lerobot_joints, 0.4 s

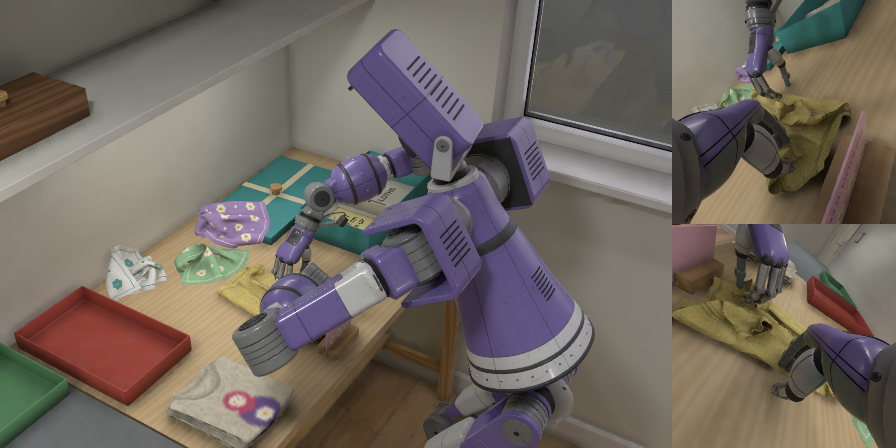R joints 91 36 -89 87 93 -44 -39, 500 -41 18, 0 0 -100, 17 98 0, 26, tips 15 26 124, 21 68 125, 4 67 125, -13 68 122. L joints 84 56 -95 131 23 -54 57, 384 95 29, 1 0 -100, -81 58 0, 26, tips 15 -26 124, 21 -67 125, 4 -68 125, -13 -68 121. Torso joints 425. Base. Camera -459 1295 1281, 44 -70 -55, -85 -53 0
{"right_j1.pos": 91.1, "right_j2.pos": 36.0, "right_j3.pos": -88.5, "right_j4.pos": 87.1, "right_j5.pos": 92.7, "right_j6.pos": -44.1, "right_j7.pos": -38.6, "right_grip.pos": 27, "right_thumb_x.pos": 14.7, "right_thumb_y.pos": 26.3, "right_thumb_z.pos": 124.5, "right_index_x.pos": 20.9, "right_index_y.pos": 67.6, "right_index_z.pos": 125.1, "right_middle_x.pos": 4.2, "right_middle_y.pos": 67.2, "right_middle_z.pos": 125.3, "right_ring_x.pos": -12.5, "right_ring_y.pos": 67.9, "right_ring_z.pos": 121.7, "left_j1.pos": 83.7, "left_j2.pos": 56.3, "left_j3.pos": -95.3, "left_j4.pos": 130.8, "left_j5.pos": 23.0, "left_j6.pos": -54.3, "left_j7.pos": 56.8, "left_grip.pos": 27, "left_thumb_x.pos": 15.0, "left_thumb_y.pos": -26.1, "left_thumb_z.pos": 124.2, "left_index_x.pos": 20.7, "left_index_y.pos": -67.3, "left_index_z.pos": 125.2, "left_middle_x.pos": 4.0, "left_middle_y.pos": -67.7, "left_middle_z.pos": 125.2, "left_ring_x.pos": -12.6, "left_ring_y.pos": -68.1, "left_ring_z.pos": 121.4, "t1.pos": 424.9, "forward.pos": 0.0, "left.pos": 0.0, "turn_left.pos": 0.0}

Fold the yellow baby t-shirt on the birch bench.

{"right_j1.pos": 91.1, "right_j2.pos": 36.0, "right_j3.pos": -88.6, "right_j4.pos": 87.0, "right_j5.pos": 92.6, "right_j6.pos": -44.1, "right_j7.pos": -38.6, "right_grip.pos": 27, "right_thumb_x.pos": 14.6, "right_thumb_y.pos": 26.3, "right_thumb_z.pos": 124.5, "right_index_x.pos": 20.9, "right_index_y.pos": 66.7, "right_index_z.pos": 126.1, "right_middle_x.pos": 4.2, "right_middle_y.pos": 67.0, "right_middle_z.pos": 125.6, "right_ring_x.pos": -12.5, "right_ring_y.pos": 68.0, "right_ring_z.pos": 121.7, "left_j1.pos": 83.7, "left_j2.pos": 56.3, "left_j3.pos": -95.3, "left_j4.pos": 130.8, "left_j5.pos": 23.0, "left_j6.pos": -54.3, "left_j7.pos": 56.8, "left_grip.pos": 17, "left_thumb_x.pos": 15.0, "left_thumb_y.pos": -30.3, "left_thumb_z.pos": 124.2, "left_index_x.pos": 20.7, "left_index_y.pos": -61.2, "left_index_z.pos": 125.3, "left_middle_x.pos": 4.0, "left_middle_y.pos": -61.0, "left_middle_z.pos": 125.2, "left_ring_x.pos": -12.6, "left_ring_y.pos": -62.0, "left_ring_z.pos": 121.4, "t1.pos": 424.9, "forward.pos": 0.1, "left.pos": -0.1, "turn_left.pos": 0.0}
